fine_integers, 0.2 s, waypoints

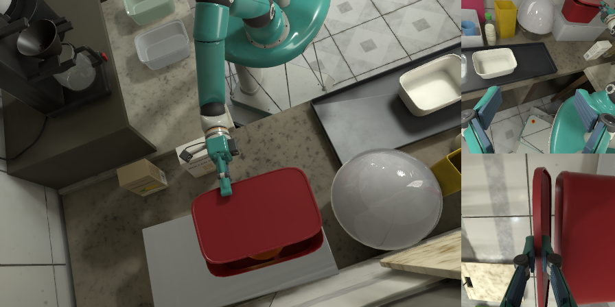R 255 -774 330, 60 -79 8, 6 -6 -100, 7. L 415 75 438, 18 -82 -55, -90 -36 25, 96. Camera 456 -855 1068, -29 21 -93, 88 44 -18
25521,-77380,33004,-5841,17578,-19063,684,41467,7504,43841,19656,-11508,8335,9600

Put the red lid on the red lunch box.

25380,-77483,31940,-5634,17072,-19541,11,41459,7488,43844,19656,-11509,8334,9600
